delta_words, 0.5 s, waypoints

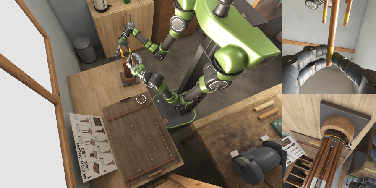R -154 974 871, 1 73 -68, 82 39 43, 126, tips 0 -75 146, 12 74 147, -12 74 147. L -59 706 617, -34 4 94, -94 4 -34, 4, tips 0 11 145, 12 -10 147, -12 -10 146. Base. Camera 1911, 0 90 45, 100 0 0

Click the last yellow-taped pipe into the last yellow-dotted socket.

R right 0t500501500i500500500m500500500 L right 4 down 15 away 117 tipaway 1 cw 2 tipleft 3 close 4t500487494i500513494m500511495 B500500500
